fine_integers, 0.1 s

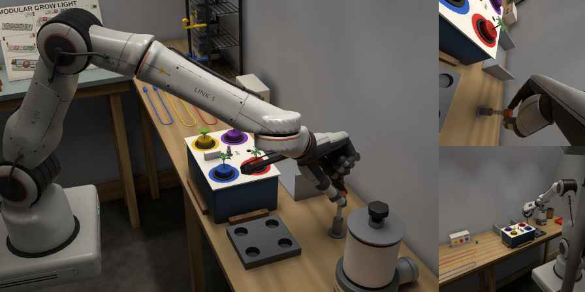R 746 -162 120, 50 -27 -82, 48 88 0, 6, tips 22 46 177, 22 85 178, 9 62 106, -14 57 94, -31 55 85. Base. Camera 303 -970 800, 17 83 -52, 97 -22 -3
74568,-16248,11997,6319,24728,-1946,615,2160,4615,17695,2241,8541,17848,890,6179,10557,-1386,5712,9366,-3061,5507,8489,0,0,0

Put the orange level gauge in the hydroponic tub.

74571,-16251,11958,6316,24733,-1950,0,2260,5715,17295,2341,7541,17448,890,6079,10057,-1386,5712,8966,-2961,5607,8089,0,-2,0
